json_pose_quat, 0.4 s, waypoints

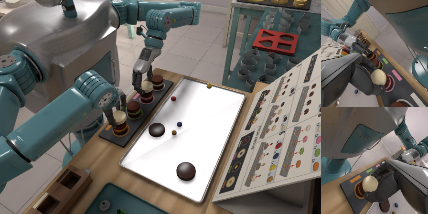R 354 -125 881, 0 0 -100, -34 94 0, 50, tips 15 15 124, 21 80 125, 4 79 125. L 354 45 882, 0 0 -100, 0 100 0, 50, tips 16 -14 125, 21 -79 126, 4 -78 125. Base. Camera 740 -489 1403, -37 61 -70, 88 47 -6
{"right": {"position": [0.354, -0.125, 0.881], "rotation": [0.001, 0.172, -0.985, 0.001], "gripper": 0.050, "thumb": [0.015, 0.015, 0.124], "index": [0.021, 0.080, 0.125], "middle": [0.004, 0.079, 0.125]}, "left": {"position": [0.354, 0.045, 0.882], "rotation": [0.001, -0.001, -1.000, -0.002], "gripper": 0.050, "thumb": [0.016, -0.014, 0.125], "index": [0.021, -0.079, 0.126], "middle": [0.004, -0.078, 0.125]}, "base": [0.000, 0.000, 0.000]}

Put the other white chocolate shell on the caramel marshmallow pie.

{"right": {"position": [0.354, -0.125, 0.859], "rotation": [0.001, 0.175, -0.985, 0.002], "gripper": 0.036, "thumb": [0.014, 0.021, 0.124], "index": [0.021, 0.076, 0.125], "middle": [0.005, 0.076, 0.125]}, "left": {"position": [0.355, 0.045, 0.858], "rotation": [0.000, -0.002, -1.000, 0.002], "gripper": 0.035, "thumb": [0.015, -0.020, 0.124], "index": [0.021, -0.075, 0.125], "middle": [0.004, -0.075, 0.125]}}
